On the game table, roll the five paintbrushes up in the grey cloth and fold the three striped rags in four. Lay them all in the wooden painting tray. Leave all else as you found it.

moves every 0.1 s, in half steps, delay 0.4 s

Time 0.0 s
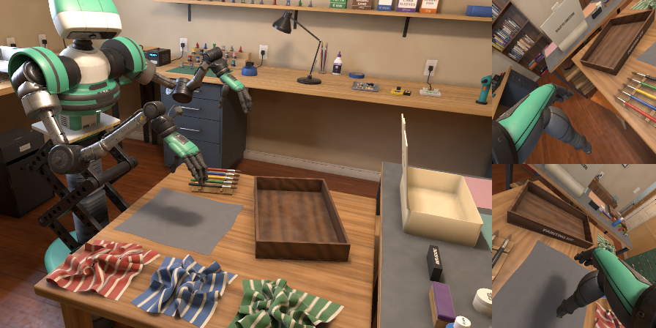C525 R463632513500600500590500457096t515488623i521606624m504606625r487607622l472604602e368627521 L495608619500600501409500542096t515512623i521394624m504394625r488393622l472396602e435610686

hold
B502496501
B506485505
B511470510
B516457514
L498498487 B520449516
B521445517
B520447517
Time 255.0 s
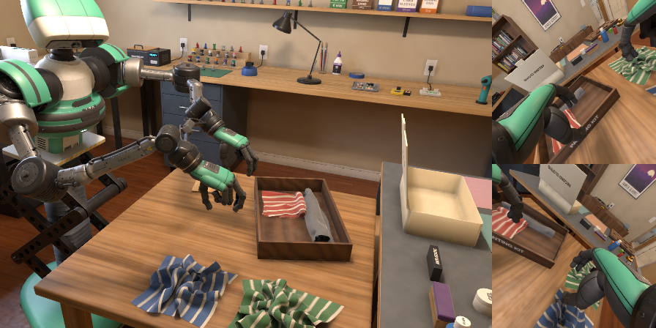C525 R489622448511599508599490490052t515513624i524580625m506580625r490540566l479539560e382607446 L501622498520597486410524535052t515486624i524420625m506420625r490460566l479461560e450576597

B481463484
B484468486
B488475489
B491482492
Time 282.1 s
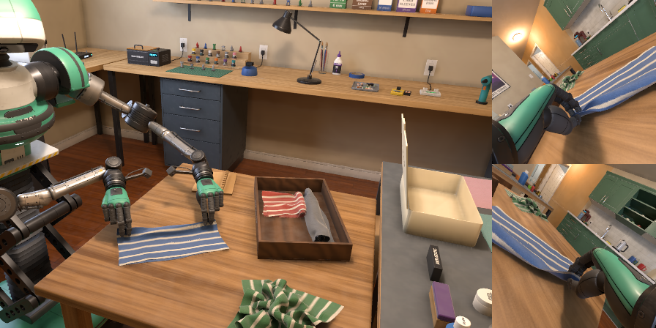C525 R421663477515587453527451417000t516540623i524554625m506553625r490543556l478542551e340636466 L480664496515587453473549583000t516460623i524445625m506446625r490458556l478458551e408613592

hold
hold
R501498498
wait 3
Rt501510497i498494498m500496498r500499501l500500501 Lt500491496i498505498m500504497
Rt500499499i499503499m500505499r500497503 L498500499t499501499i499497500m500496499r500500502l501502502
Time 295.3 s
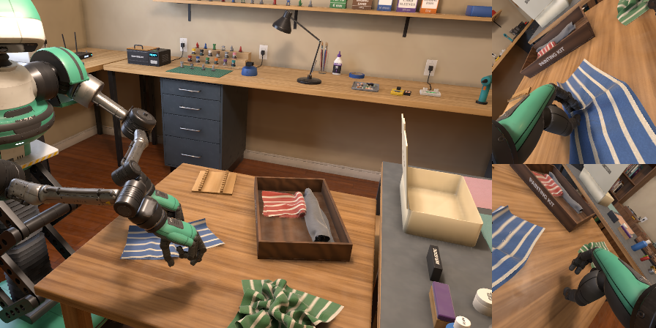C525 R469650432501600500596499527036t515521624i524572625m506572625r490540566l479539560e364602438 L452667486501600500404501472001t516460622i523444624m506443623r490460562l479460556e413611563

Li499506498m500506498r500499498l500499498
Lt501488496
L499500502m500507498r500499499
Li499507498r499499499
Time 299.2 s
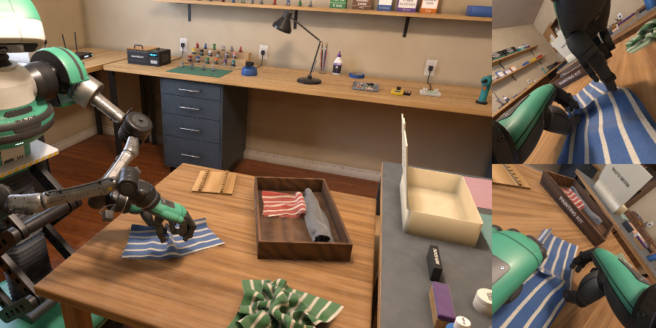C525 R459657463501600500596499529045t515517624i524577625m506577625r490540566l479539560e354619441 L451665486548587507416548476000t516460623i524445625m505445625r489458556l478458551e411614559

R499522502500498500500
R501522502
R499522502
R499520502
R500516500
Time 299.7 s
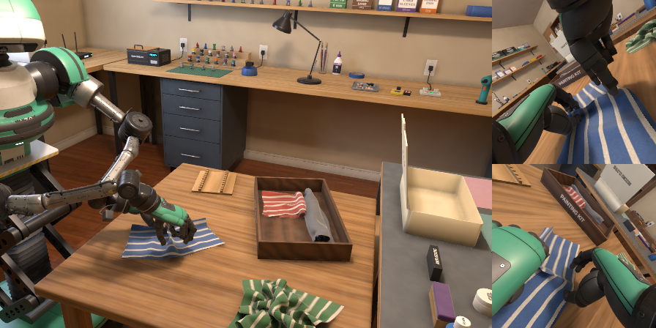C525 R459660464501600500596499529045t515517624i524577625m506577625r490540566l479539560e354619442 L451665486548587507416548476000t516460623i524445625m505445625r489458556l478458551e411614559

R500512500
R500508500
R502504501
hold
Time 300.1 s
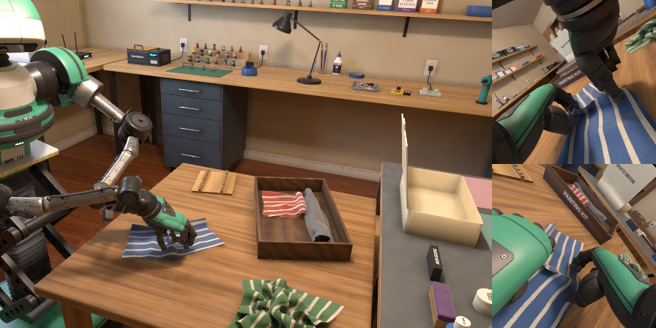C525 R459664464500600500595500530045t515517624i524577625m506577625r490540566l479539560e353620443 L451665486548588507416548476000t516460623i524445625m505445625r489458556l478458551e411614559

hold
hold
Rt500507500i500495500m500495500
Rt500512500i500489500m500489500
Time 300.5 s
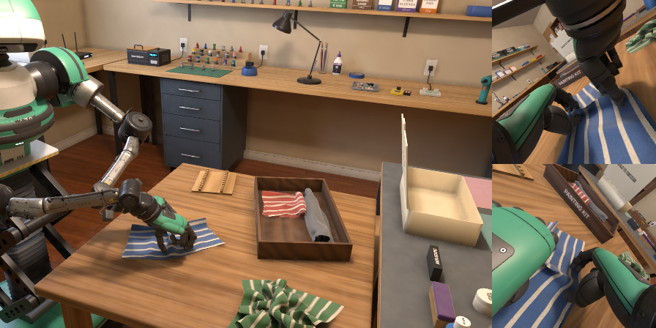C525 R459666464501600500595499530045t515517624i524577625m506577625r490540566l479539560e353621443 L451665486548587507416548476000t516460623i524445625m505445625r489458556l478458551e411614559

Rt500509500i500492500m500492500
Rt500506499i500499500m500499500r500500499l500500499
Rt501510498i499497499m500497499r500500497l500500497
hold
Rr500500497l501500497
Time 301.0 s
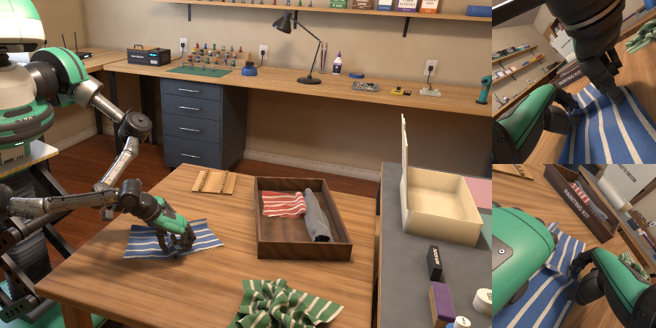C525 R459666464500600500595500530036t515521625i524572625m506572625r490540566l479539560e353620443 L451665486548587507416548476000t516460623i524445625m505445625r489458556l478458551e411614559

Rt500504499i500498500m500498500r500500497l501501497
Ri500498500m500498500
Rr500500497l500500498
Rt500502500m500498500r500500497l500500498
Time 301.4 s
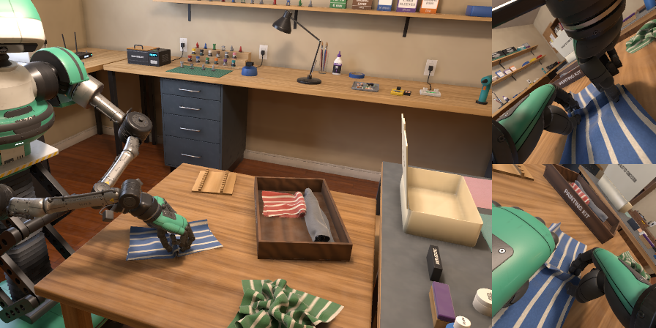C525 R459666464500600500595500530019t516532623i523566624m506566624r491540563l479539557e353621443 L451665486548587507416548476000t516460623i524445625m505445625r489458556l478458551e411614559

Ri500499500l500500498
Rt500502500i500498500m500498500r499501498l500501498
hold
Rl500501499
Rt500499500r500502500l500501500
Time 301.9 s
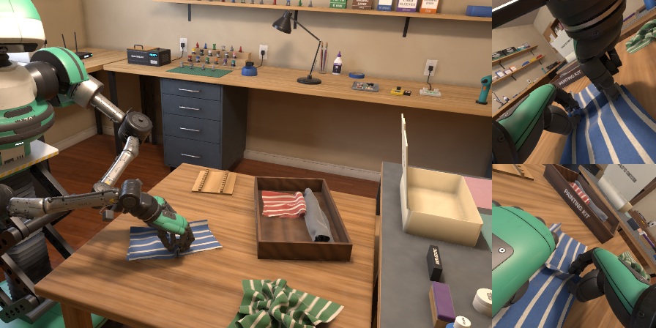C525 R459666464501600500595499530014t516535622i523564624m506564624r491540559l479539554e353621443 L451665486548587507416548476000t516460623i524445625m505445625r489458556l478458551e411614559

Rt499498501i500501501l500500501
Rt499497501m500500501r500501502l500500502
Rt499497501m500501501r500499503l500499503
Rm500500501r500499504l501499503
Ri501500500r500499503l501499503
Rt500501500r500500503
Rt501506499i500497499m500497499r500500501
Rt501513496i499494498m500494497r500500498l500501499
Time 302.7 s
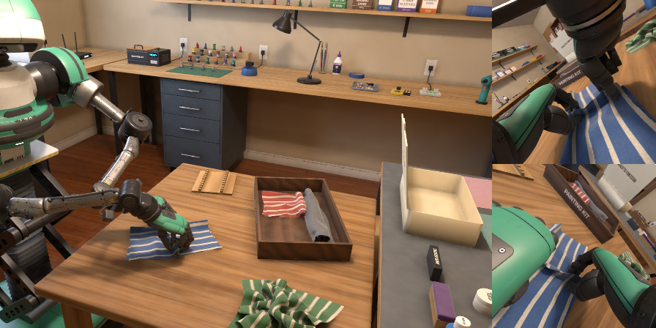C525 R459666464501600500595499530013t515535623i523562625m506563625r490542559l478541553e353621443 L451665486548587507416548476000t516460623i524445625m505445625r489458556l478458551e411614559

Rt501515495i499492498m500492497l500500498
Rt501512496r500500497l500500498
Rr500500497l500501498
Rt501510497i499495499m500495499l501501498
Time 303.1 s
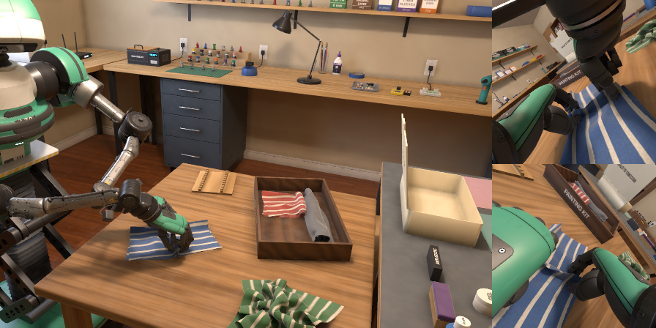C525 R459666464501600500595499530010t516537623i523561625m506562625r490541563l479540557e353621443 L451665486548587507416548476000t516460623i524445625m505445625r489458556l478458551e411614559

Rt501510496r500501497l500501498
Rt501511496i499494498m500494498l500501498
Ri499493498
R500498500m499494498r499501499
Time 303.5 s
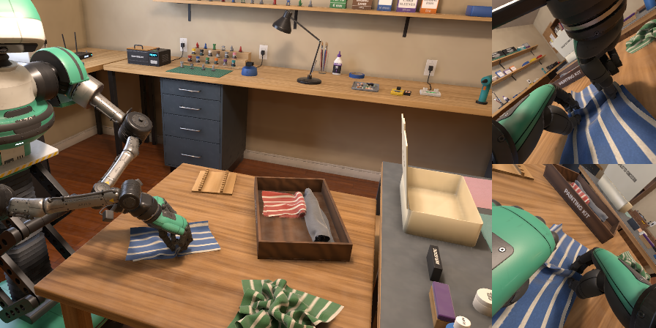C525 R459666464500600500595499530000t516542622i523557624m506558623r490541559l478541554e353621443 L451665486548587507416548476000t516460623i524445625m505445625r489458556l478458551e411614559

Rl500500499
Rt501512495
R500500500t501513495m500494497r500501499
hold
hold
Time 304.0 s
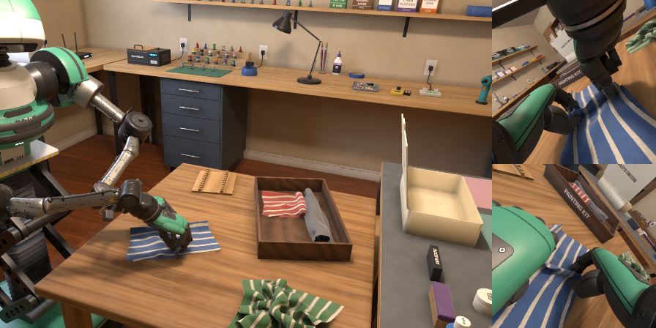C525 R459666464501600500595499530000t516542622i523557624m507557624r490542557l478542552e353621443 L451665486548587507416548476000t516460623i524445625m505445625r489458556l478458551e411614559

R500496500 L500498500
R500492500i499493497 L500492500
R500488500 L502484501
R500484500 L500478500499498498500
R498480499502500499500 L500474500
R498476499 L500472500
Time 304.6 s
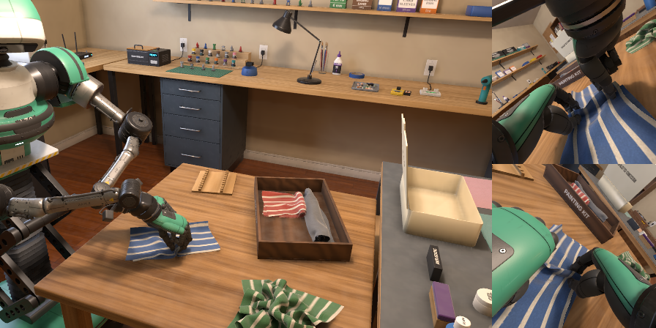C525 R459665464500600500595499530000t516542623i523557625m506557624r490543556l478542551e353621443 L451665486548588507416548476000t516460623i524445625m505445625r489458556l478458551e411614559

R498472499 L500466500502500501500e512482501
R500466500502502501500 L500462500
R499462498502502499500 L502458499
R499460498503502497500 L502456499502502499500
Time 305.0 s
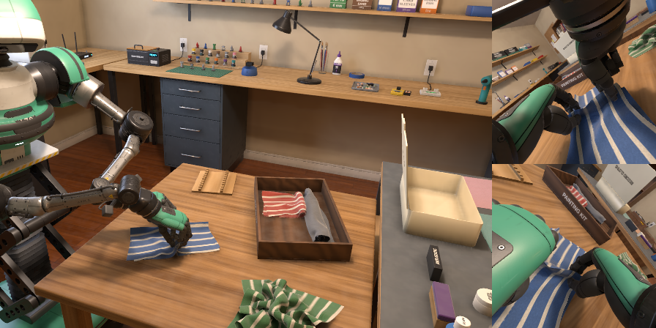C525 R459662464501600501595499530000t516542623i523557624m506557624r490543556l478542551e353620442 L452660486549587507416549475000t516460623i524445625m505445625r489458556l478458551e412613559

R497458497502504499500 L502454499503504497500
R497456497502506499500 L502454499
R499458498501506498500e500490485 L501454498501504496500
R499462496501506496500e500484479 L502454499503504497500
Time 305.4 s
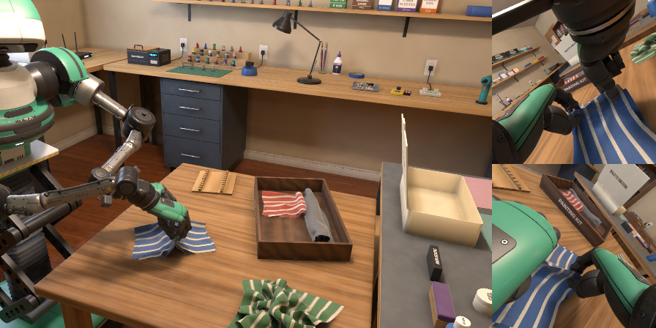C525 R459656464502600502596498529000t516542623i523557624m506557624r490543556l478542551e353619441 L452654486548587507416549475000t516460623i524445625m505445625r489458556l478458551e414609560

R497462495502508499500e499482475 L504454499503506497500
R495458494502512499500e498486479 L505454497503510497500
R493456494501516498500 L505454497503514497500
R493456494501518496500 L507454496503516497500e513470518
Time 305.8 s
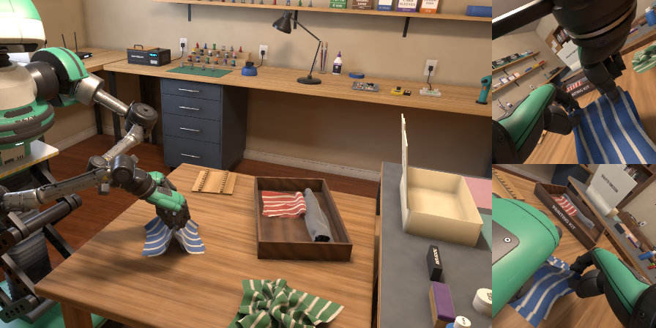C525 R458647463504600504597496526000t516542622i523557624m506557624r490543556l478542551e353618439 L452644485550586507417551478000t516460623i524445625m505445625r489458556l478458551e416606561

R493458494501518496500 L509458496501518498500e514470523
R493462494501520498500 L507462496501518498500e512474524
R493468494501520498500 L507470498502518499500
R493472494499518498500 L509472496502518499500
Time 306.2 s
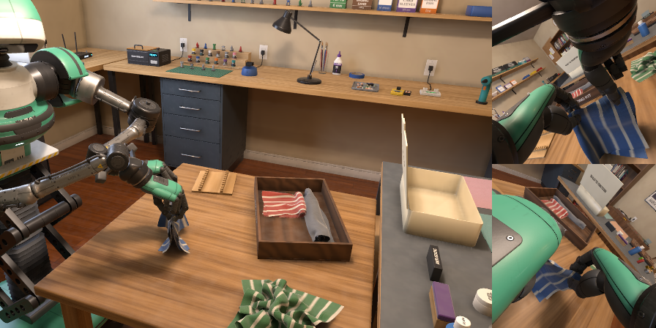C525 R458637462506600504599493516000t516542622i523557624m506557624r490543556l478542551e353615434 L454633485553585505416553487000t516460623i524445625m505445625r489458556l478458551e418602563

R493478496498516499500 L507478498501516498500
R495478496500516500500 L507478498501516498500
R494480498501514498500 L505480497501514498500
R495482496500514500500 L505482497501512498500
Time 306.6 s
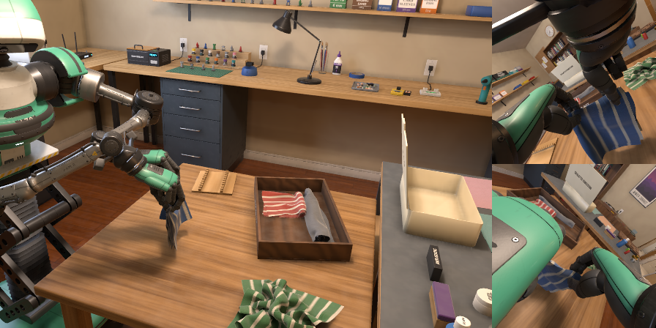C525 R456630460509600504600491502000t516542622i523557624m506557624r490543556l478542551e353615434 L456626484554584499416554499000t516460623i524445625m505445625r489458556l478458551e421596568

R495484496500512500500 L504484499501510498500
R497484497500510500500 L504486499500510500500
R496490499498508499500 L504488499500510500500
R498490499498506499500 L504490499500508500500
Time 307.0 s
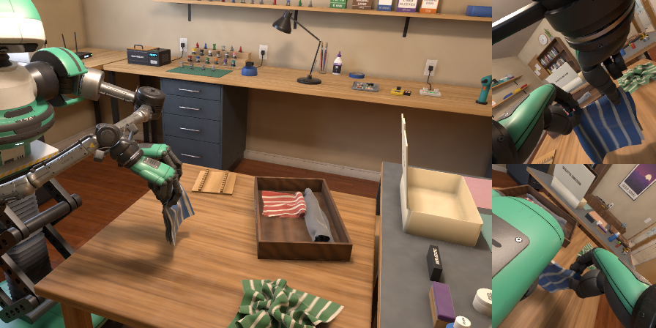C525 R455626460510599503599490491000t516542622i523557624m506557624r490543556l478542551e353614434 L457621483555583494417555508000t516460623i524445625m505445625r489458556l478458551e422593572

R498494499500504500500
L500496500
hold
hold
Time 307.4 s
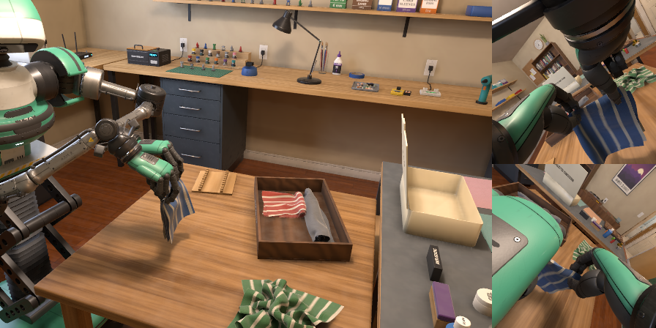C525 R455623459511599502598490484000t516542622i523557624m506557624r490543556l478542551e354614434 L458619483555583491418556513000t516460623i524445625m505445625r489458556l478458551e422592576

hold
hold
hold
hold
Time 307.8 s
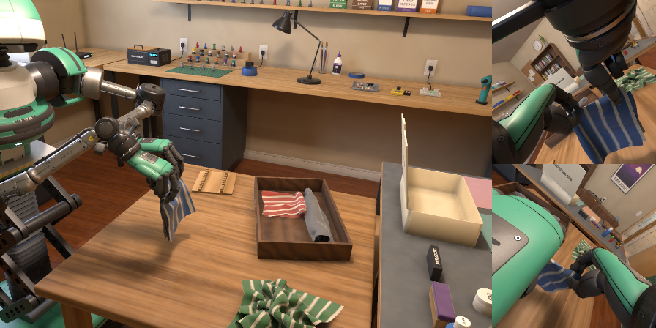C525 R454622459511599502598490482000t516542622i523557624m506557624r490543556l478542551e354614434 L458618482555583490418556515000t516460623i524445625m505445625r489458556l478458551e422591576

hold
B501501501
B506505505
B513513511
L503502503500500500500 B520520518
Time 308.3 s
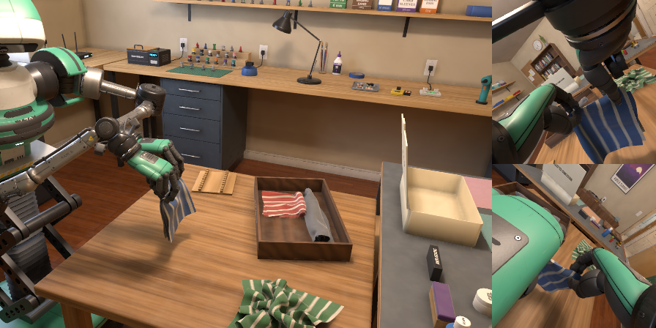C525 R454622459511599502598490482000t516542622i523557624m506557624r490543556l478542551e354614434 L458618482555583490418556515000t516460623i524445625m505445625r489458556l478458551e422591576

B526527523
B531531527
B533535530
B534535531
